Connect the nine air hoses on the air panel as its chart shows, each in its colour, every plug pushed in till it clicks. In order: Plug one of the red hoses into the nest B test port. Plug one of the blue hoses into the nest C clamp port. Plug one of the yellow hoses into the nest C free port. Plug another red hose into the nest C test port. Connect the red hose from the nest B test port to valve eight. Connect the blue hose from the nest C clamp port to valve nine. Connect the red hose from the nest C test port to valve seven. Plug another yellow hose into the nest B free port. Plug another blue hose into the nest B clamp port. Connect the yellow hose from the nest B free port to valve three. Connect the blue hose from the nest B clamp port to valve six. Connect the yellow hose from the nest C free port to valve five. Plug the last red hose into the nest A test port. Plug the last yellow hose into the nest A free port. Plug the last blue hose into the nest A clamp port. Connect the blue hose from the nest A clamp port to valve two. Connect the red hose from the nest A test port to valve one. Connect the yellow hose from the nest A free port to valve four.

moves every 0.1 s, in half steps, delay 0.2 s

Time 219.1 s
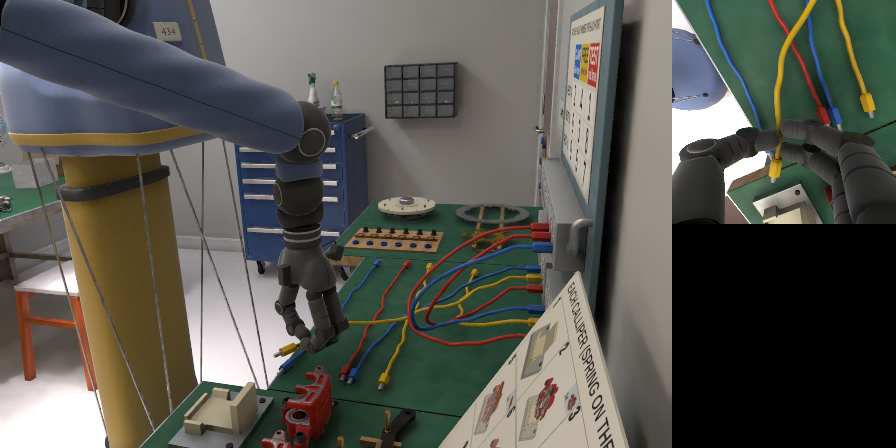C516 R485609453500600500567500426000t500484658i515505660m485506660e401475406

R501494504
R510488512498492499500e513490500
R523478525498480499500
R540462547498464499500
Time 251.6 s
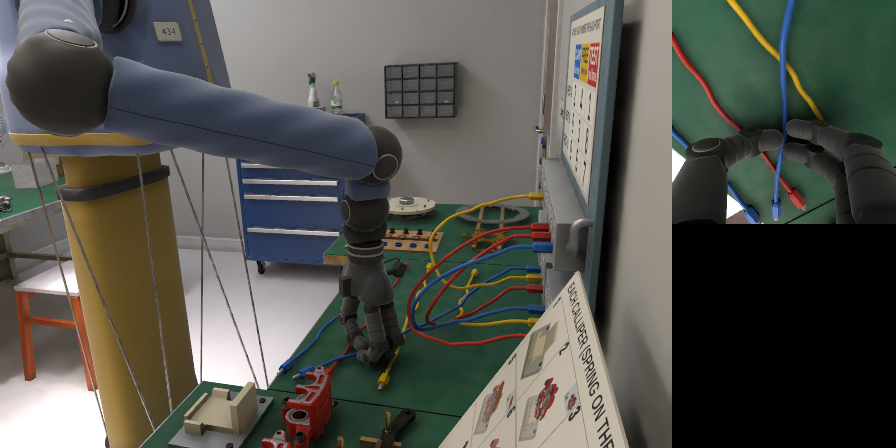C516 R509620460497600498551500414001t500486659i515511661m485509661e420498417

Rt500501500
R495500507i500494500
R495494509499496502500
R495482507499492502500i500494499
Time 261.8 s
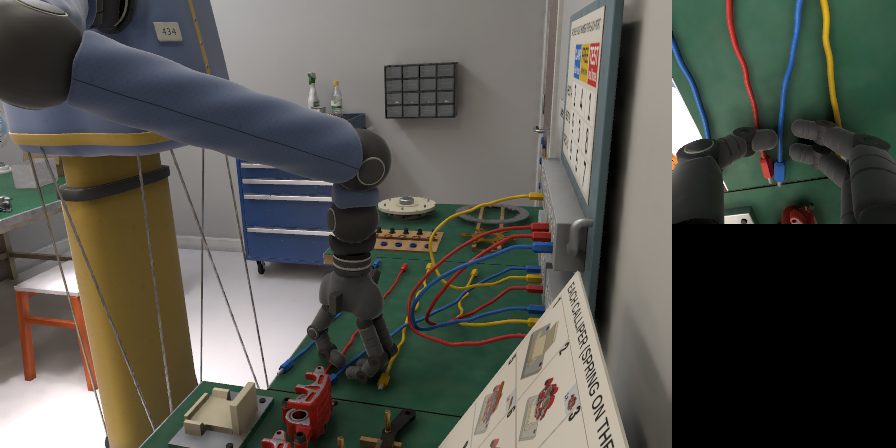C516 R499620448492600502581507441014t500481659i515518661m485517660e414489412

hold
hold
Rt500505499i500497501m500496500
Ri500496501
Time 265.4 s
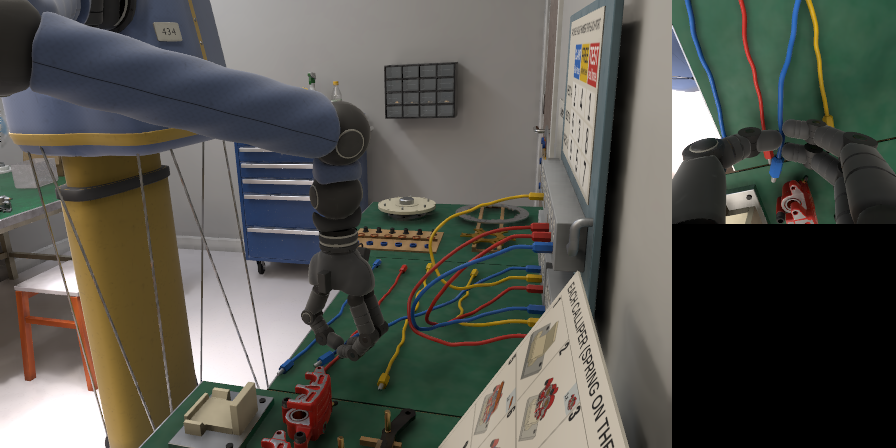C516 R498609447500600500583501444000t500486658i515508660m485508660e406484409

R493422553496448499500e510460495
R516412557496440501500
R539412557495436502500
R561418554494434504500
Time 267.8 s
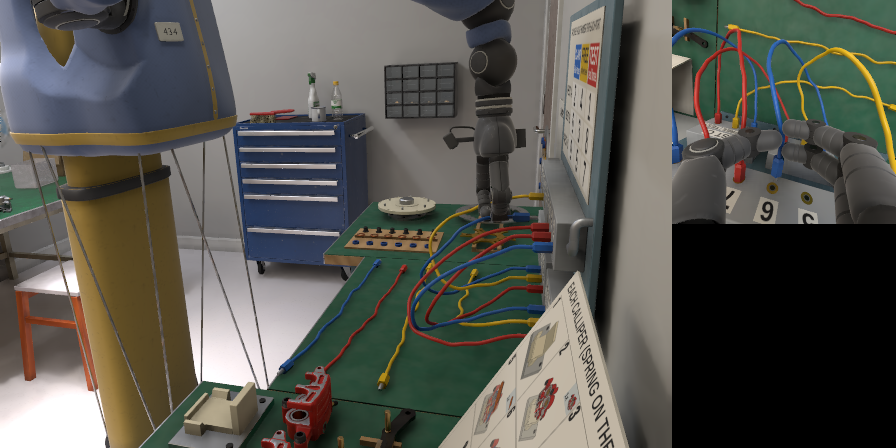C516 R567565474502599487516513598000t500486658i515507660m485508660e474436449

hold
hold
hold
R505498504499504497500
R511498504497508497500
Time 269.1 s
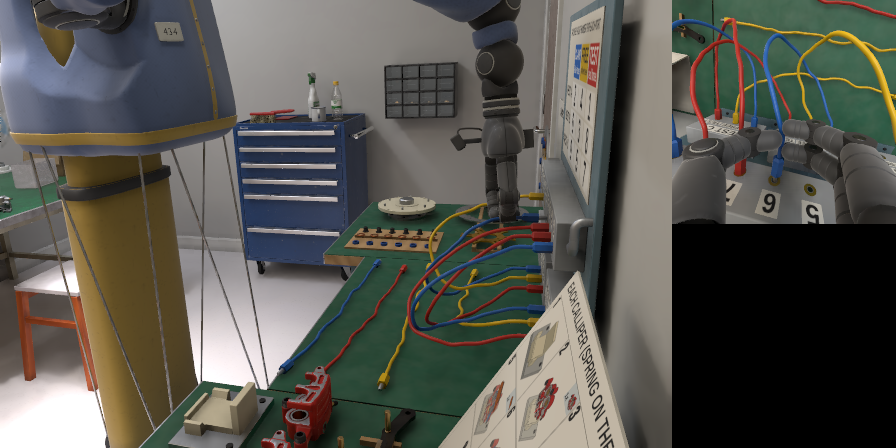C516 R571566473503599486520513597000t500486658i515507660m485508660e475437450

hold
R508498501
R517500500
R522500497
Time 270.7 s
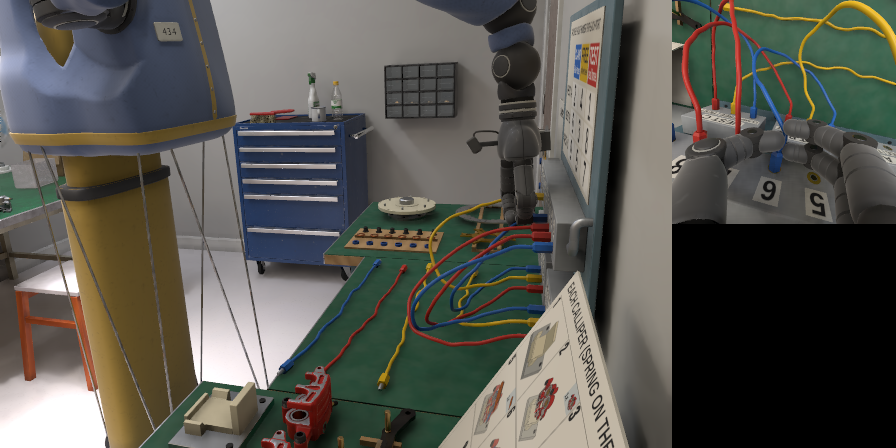C516 R578567472504599486520513597000t500489657i515508661m485509659e479440454

R499494502
R497494503
R494494504
R494494506
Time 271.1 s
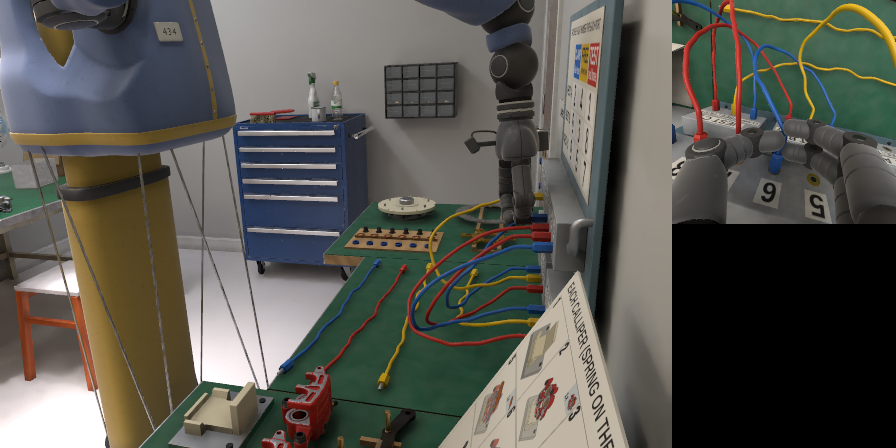C516 R577567472504599486520513597000t500489657i515508661m485508660e479439453

R494494506
R492496505
R492496505
hold
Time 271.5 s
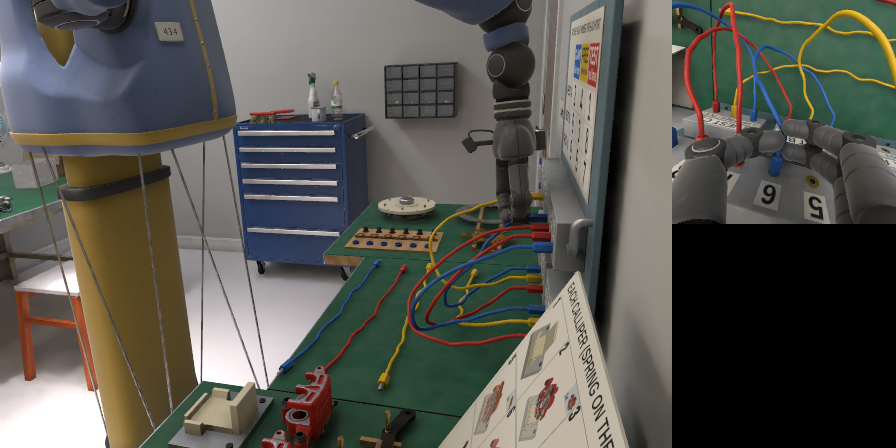C516 R575567472504599486520513597000t500489657i515507661m485508660e478439452

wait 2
R499496504t500501500i500498498m500498498
R501494504t500494501i500507499m500506499
R498488506t500485503i500517500m500516500
R495482507t500483503i500520501m500518500
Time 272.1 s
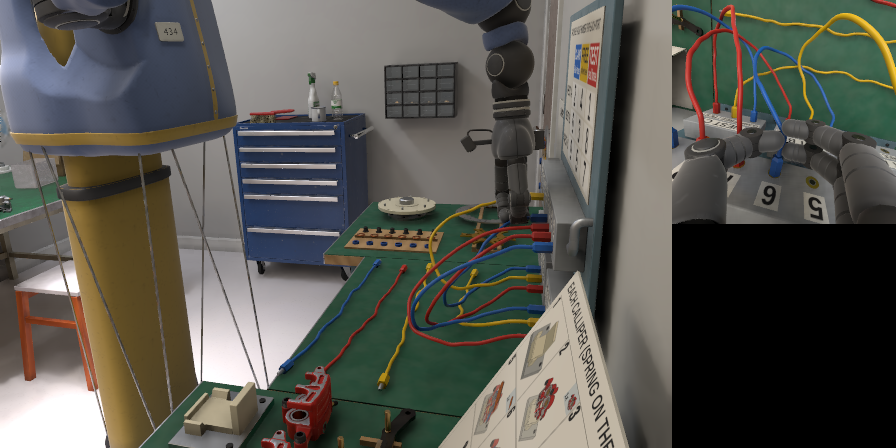C516 R575566472503599486520513597000t500488657i515507660m485509661e478439452

R494476506
R492470510t500494500
R484456522500494500500t500498499
R479448541501484503500t500500499
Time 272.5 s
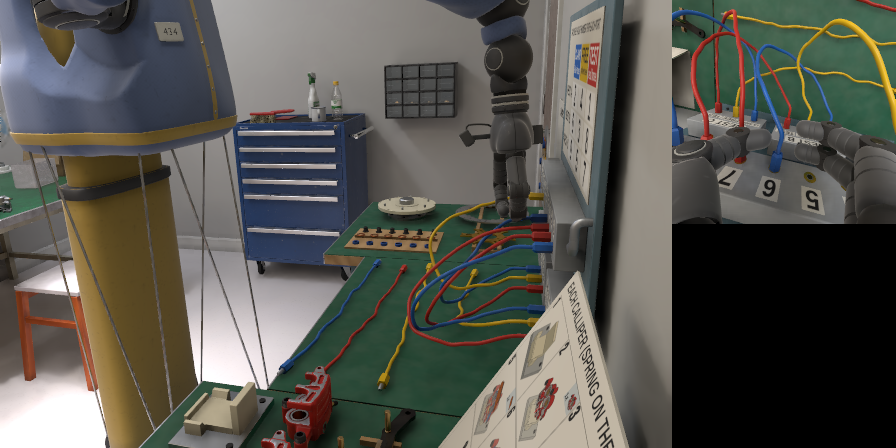C516 R574563473503599486520513597032t500471660i515526660m485526660e476436451

R487458576502468505500e511470521
R500476611504454508500e534478547
R508494629503448510500e546492560
R513502633504450508500e549502563
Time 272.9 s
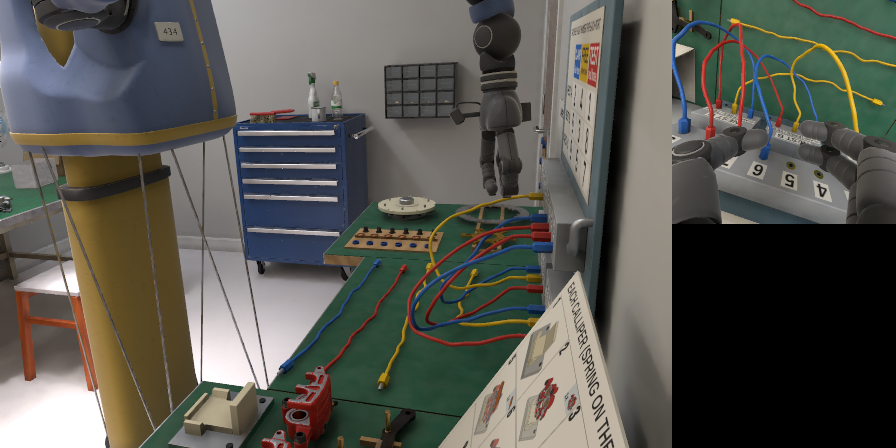C516 R571554485504599488503512599034t500471659i515527661m485528660e478429455

R514508631504452506500e549506565
R511514627506452506500e546508566
R507532620506450506500e546520566
R505552608505448504500e545532563
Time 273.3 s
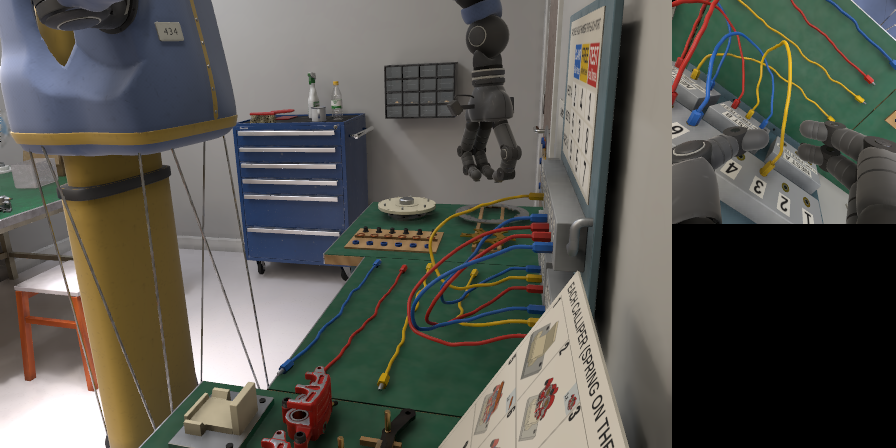C516 R574556512502600491465509593034t500471659i515527661m485528660e488428469

R498584580505448504500e535550545
R490608550506450502500e525562526
R484622520506454502500e516570510
R483624506506458500500e511574504
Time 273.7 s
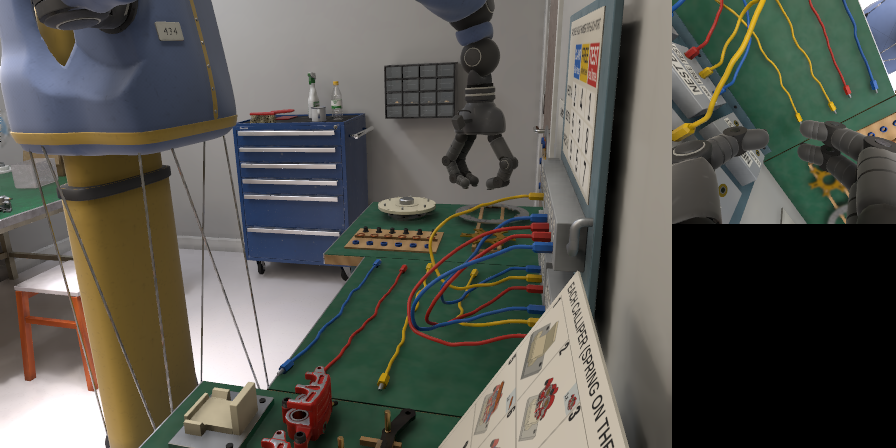C516 R575570532500600495432504574034t500471659i515527661m485528660e495437480

R485620501506464500500
R487610500504470499500
R492580499503478499500
R496548501501488498500
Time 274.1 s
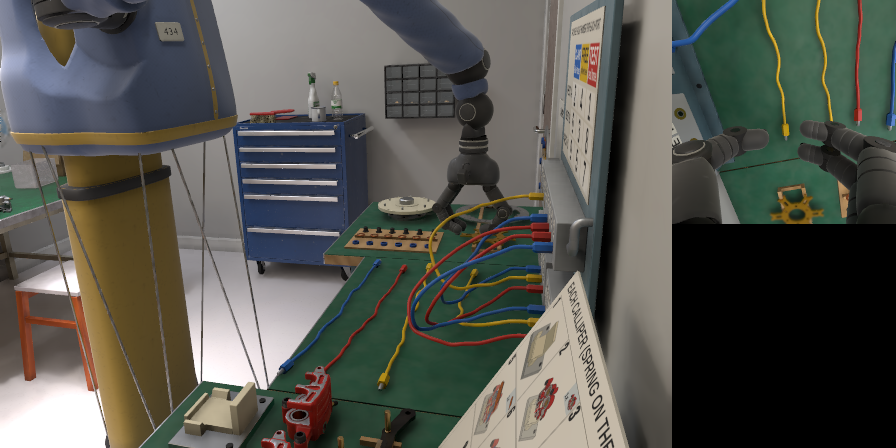C516 R572596534499600499414500550034t500471659i515527661m485528660e498452482

R498520499501494498500
R497506501501498498500
hold
hold
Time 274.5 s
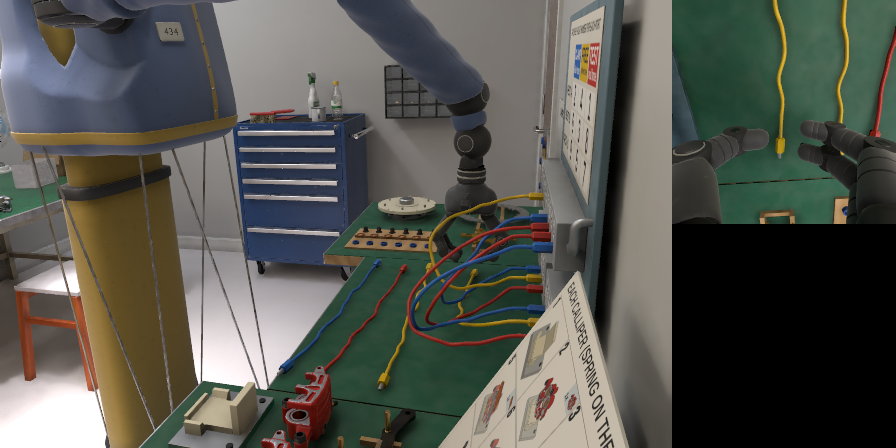C516 R571606533500600500409499542034t500471659i515527661m485528660e498456482

hold
R501508503t500506500i500494500m500491500
R503520503501500498500m500490500
R503536503503500497500i500494500m500495500
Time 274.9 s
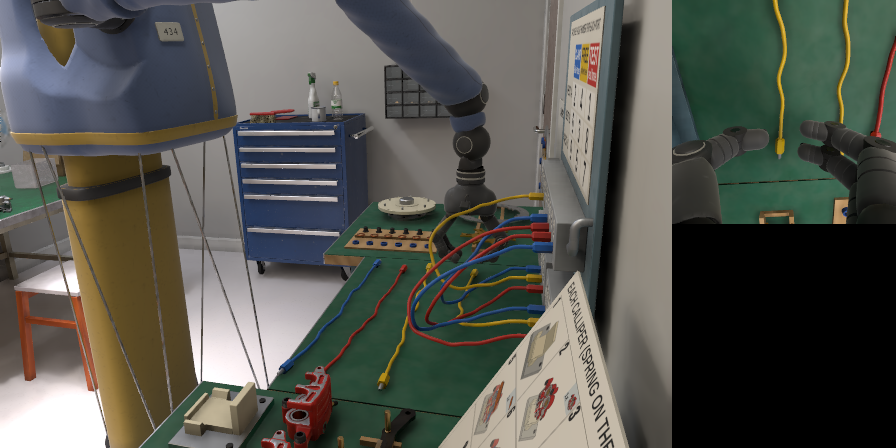C516 R571607533500600500410500543031t500472659i515526661m485526660e498457482

R504544501503500497500t500503500i500494500m500496500
R504542499e501538509
R501536503503500499500t500503500e503532510
R499526502t500499499i500499499e502524507
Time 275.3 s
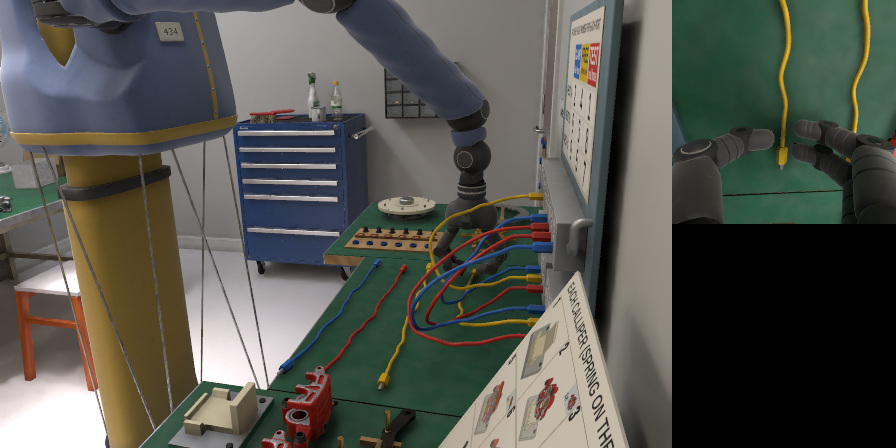C516 R572616533501600502409500542018t500478659i515519661m485518660e498464483

R499516504t500502498i500497498m500497498
Rt500503500i500499500m500500499
Rt500503499i500498500m500498499
R499500502t500504498i500496499m500497499
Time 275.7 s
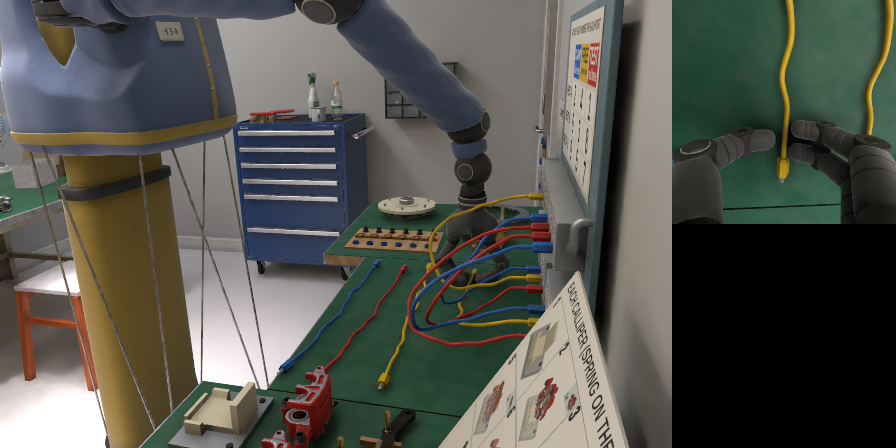C516 R572620533501600503410500543014t500480658i515517659m485516659e498466484

Rt500504498m500496499
Rt500503501i500497501m500498501
R499500502t500503502i500497502m500497501
R499502502t500503502m500497501
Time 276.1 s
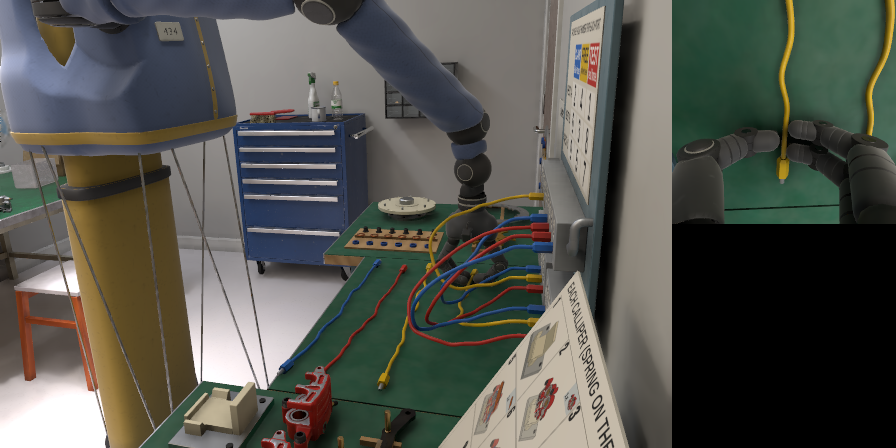C516 R572620533501600503410500543007t500484657i515514658m485513659e498467484

Rt500504501i500496501m500496500
Rt500504500i500496501m500495500
Rt500504500i500496501m500495500
Rt500504500i500495501m500495500
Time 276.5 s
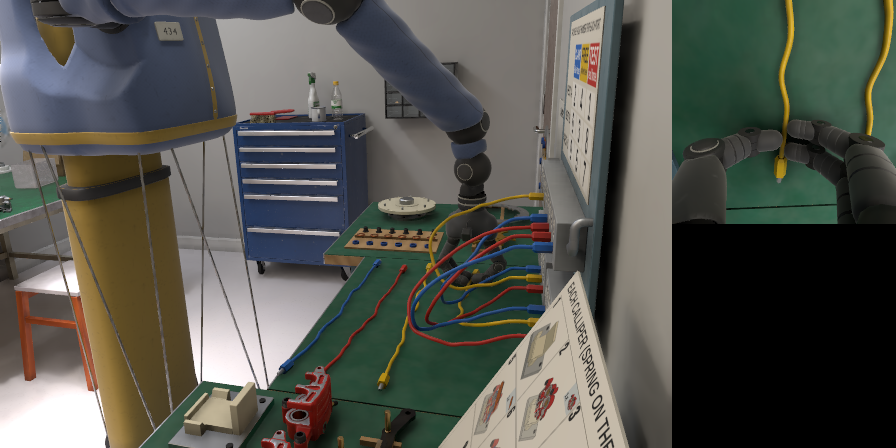C516 R573620533502600503410500543002t500487659i515512660m485511660e498467484

Rt500500499i500495500m500497499
Rt500499499i500494500m500499499
hold
Ri500495500
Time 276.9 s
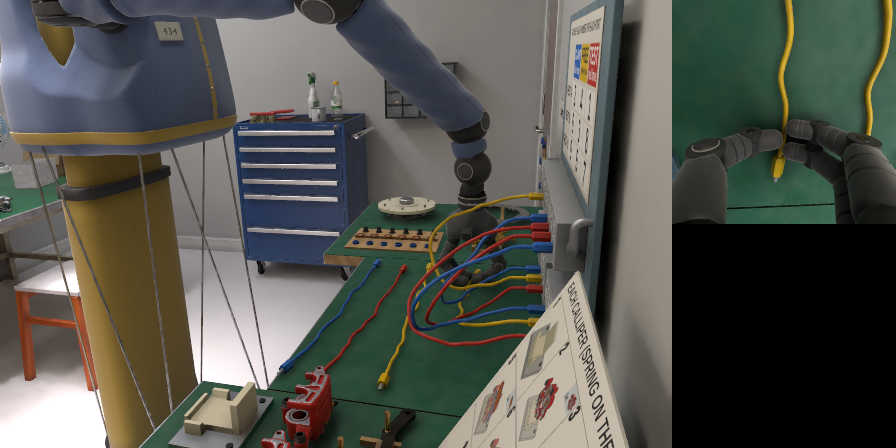C516 R572620533501600503410500543001t500486659i515511660m485509661e499467484

Ri500495500
hold
R500500500i500495500
R500496500i500498500
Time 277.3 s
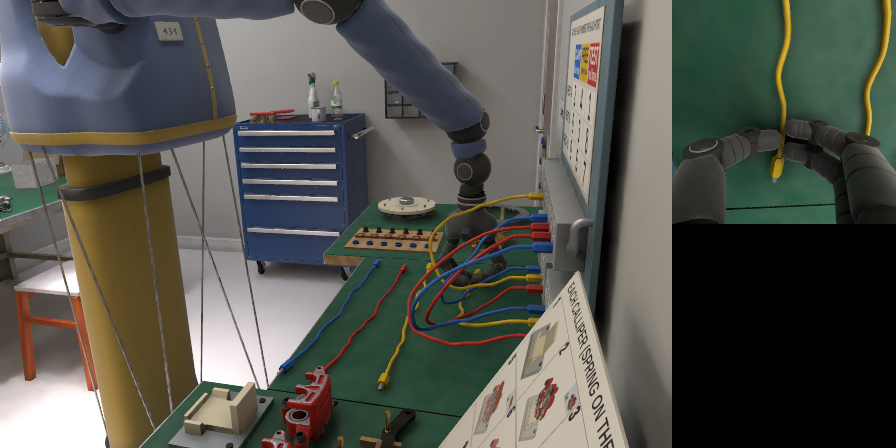C516 R572620534501600503410500543001t500485659i515509660m485509660e499467484

R499484502498498499500t500503499i500499499m500498499
R499470502t500505498i500498498m500496498
R499460504496500501500t500506497i500497497m500495497
R499456502i500496498
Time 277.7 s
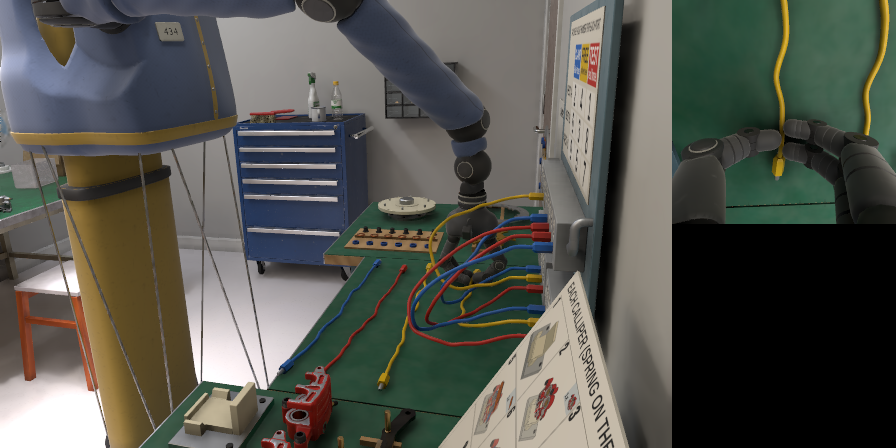C516 R572617533501600502409500542000t500486659i515509660m485509661e498464483

R499464504497500501500
R499474502
R501486503499500502500
hold
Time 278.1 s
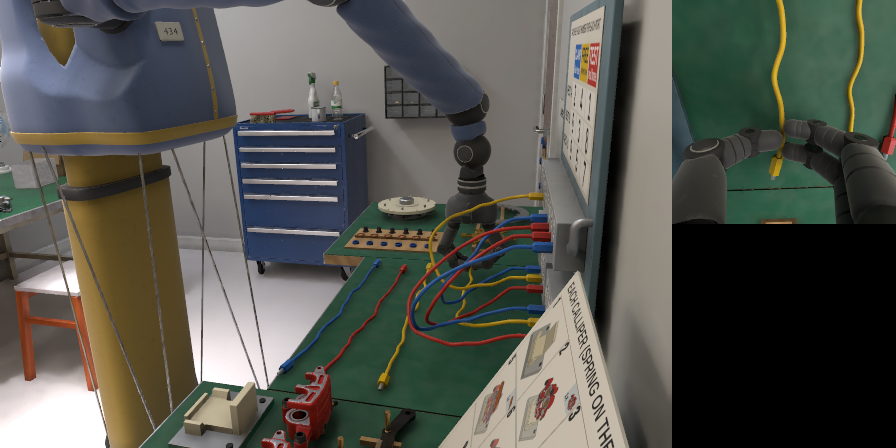C516 R572610533501600500409501542000t500487658i515508660m485509660e498459483

R499498504
hold
hold
R490482505498502499500
R479464511498506499500
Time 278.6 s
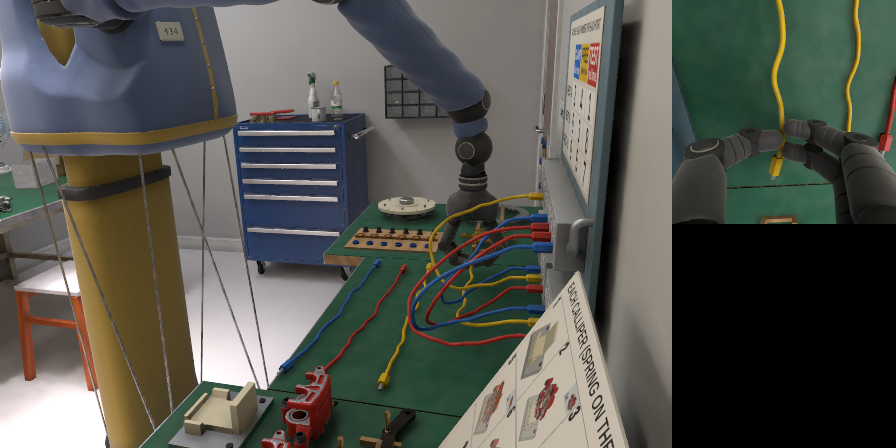C516 R572609533500600500409500542000t500487658i515508660m485509660e499459483

R461438520498512499500e490456479
R445418527498518499500
R436404530496524499500
R425404530496530501500
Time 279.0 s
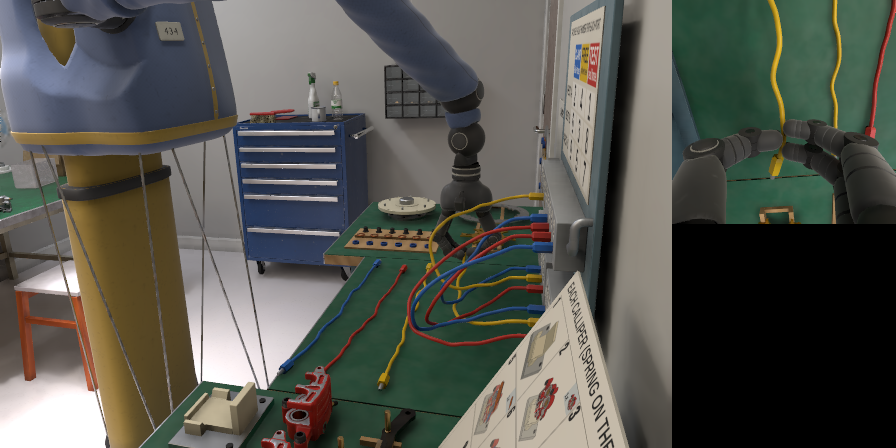C516 R567600536502600499412502548000t500487658i515508660m485508660e496449478

R418406521496538499500e473446464
R417410506496544499500m500495498
R424420470496550499500
R439430433495556496500
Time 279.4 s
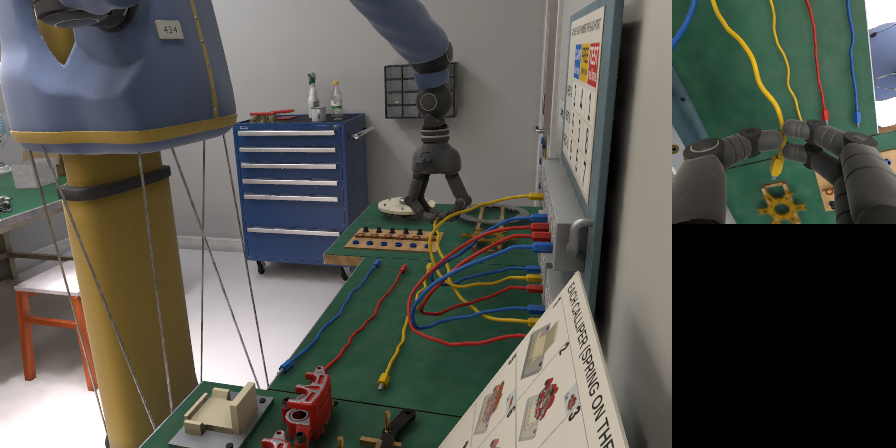C516 R551580540504600496427506568000t500487658i515507660m485509660e490437469

R467446405495556496500t500505498e441470428
R499456393495552496500e449478441
R530468389495548496500i500498499e461488456
R551482395498544495500t500505497e470500466
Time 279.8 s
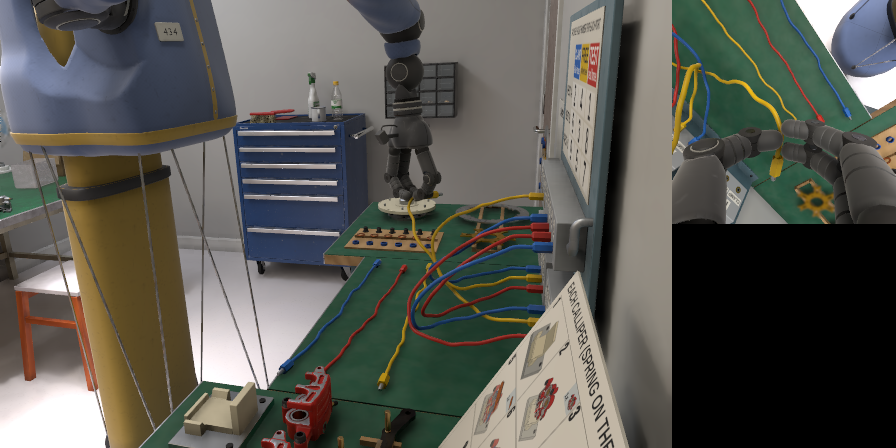C516 R541567524506599491459510590000t500487659i515506659m485508660e478430455

R566488401498540495500e482506479
R575492406496536492500e496514492
R578498415496534492500e506524500
R574504425496532492500e512526507
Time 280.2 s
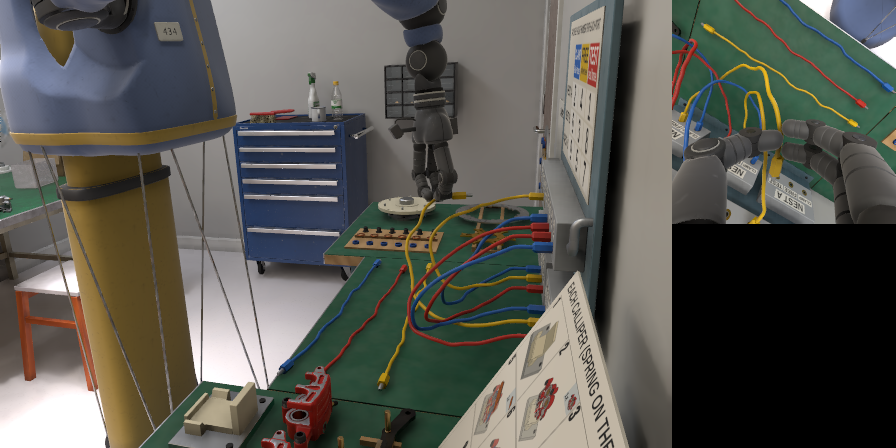C516 R553563502506599488489512599000t500487659i515507660m485508660e473430450

R557506448496526494500
R539506469496516494500
R526504486498508495500
R519502494
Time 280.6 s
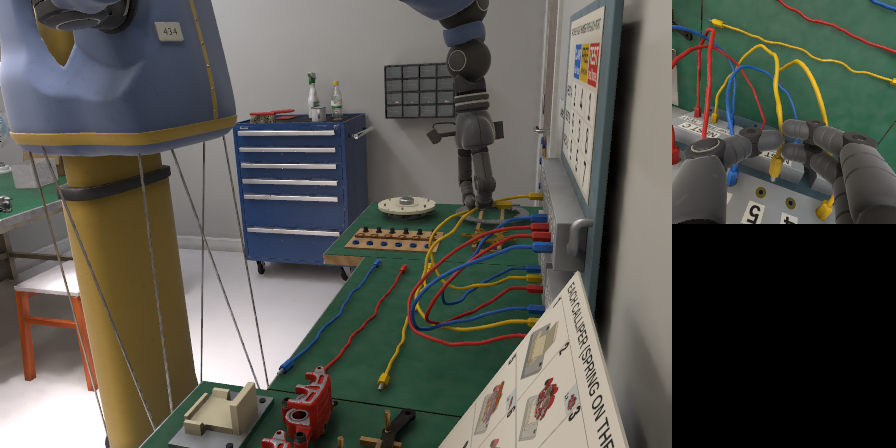C516 R567565488507599485511514598000t500487659i515507660m485508660e476434451

R511500500498500499500
R506498502
R501498503
hold
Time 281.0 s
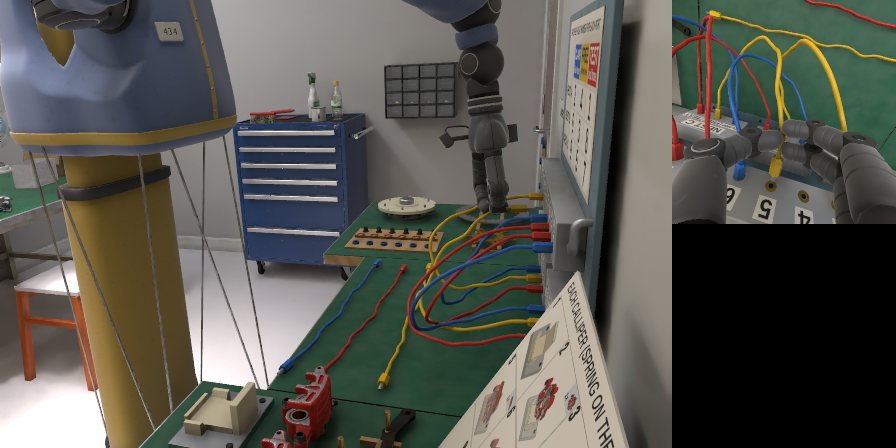C516 R571566486508598484513514598000t500487659i515507660m485508660e477436453

hold
hold
R506496500501502504500
R515496499504504508500
R516496502504504506500
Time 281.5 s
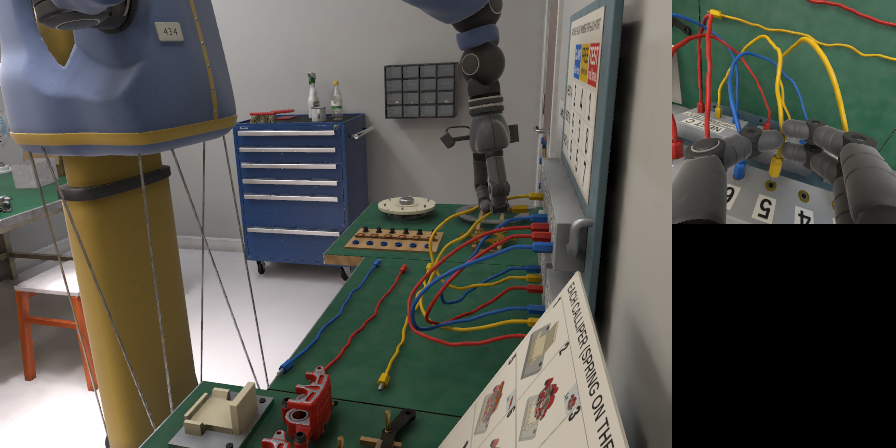C516 R571566486508598484513515598000t500487659i515507660m485508660e478436453

R513496500501502503500
R506496500
R506496500
R506496500
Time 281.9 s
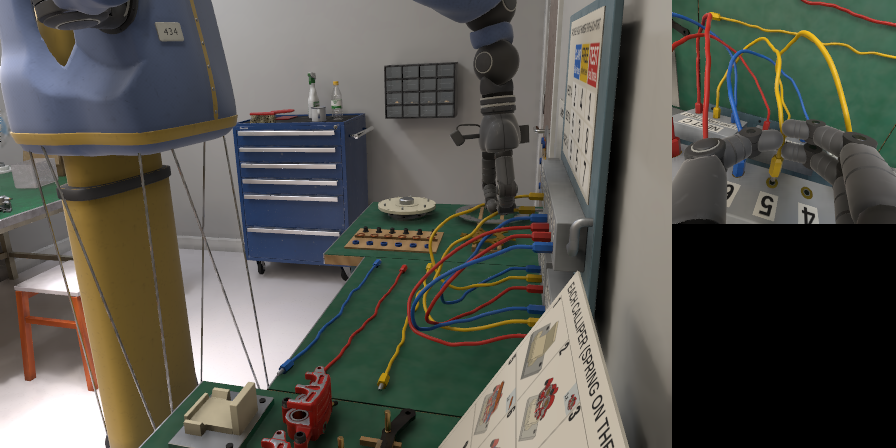C516 R574566485504599486515513598000t500487659i515507660m485508660e480437456

R506496500
hold
hold
hold
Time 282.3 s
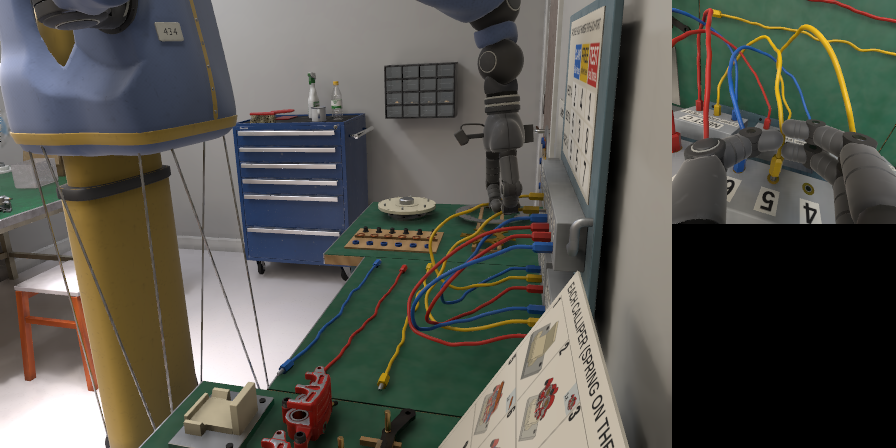C516 R575565485504599486515513598000t500487659i515507660m485508660e481437457

R508498501
R518498498
R522500497m500495498
R524500498
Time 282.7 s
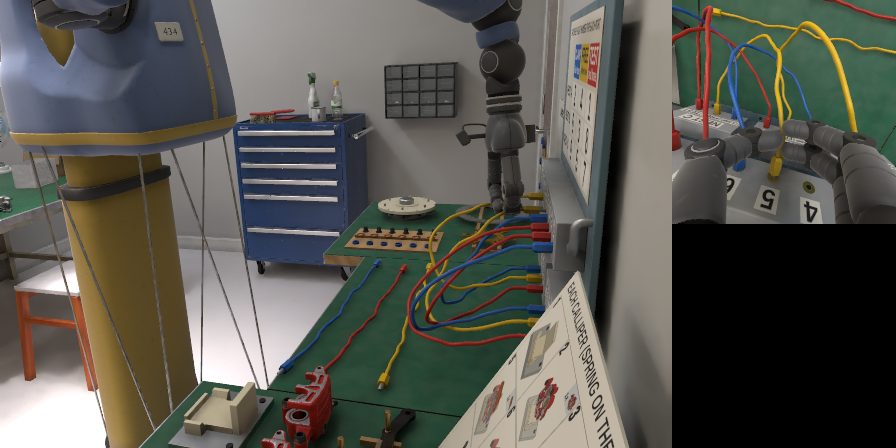C516 R577566484504599486515513598000t500488659i515507660m485507659e482438458

R527500497
R527498495i500495497e519506524
R522498493
R517494495t500504498
